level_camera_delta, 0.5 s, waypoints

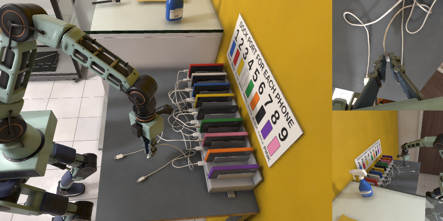R -30 734 384, 6 99 -13, 72 -14 -68, 11. Base. Camera 802, 3 79 61, 100 -4 0

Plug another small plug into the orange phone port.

R521488490510443472489 B500500500
